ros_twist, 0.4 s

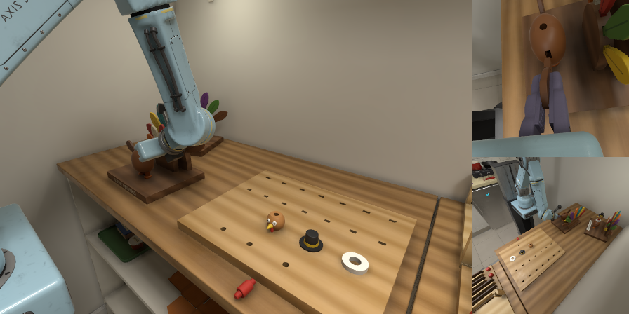R 479 104 118, 1 85 -53, 100 -2 -1, 6. Base. Camera 145 -482 363, 69 62 -38, 66 -75 -1

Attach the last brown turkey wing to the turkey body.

twist: {linear: {x: 0.000, y: 0.010, z: -0.003}, angular: {x: 0.00, y: 0.00, z: 0.00}}
gripper: {position: 0.000}
cmd_vel: {linear: {x: 0.000, y: 0.000}, angular: {z: 0.000}}
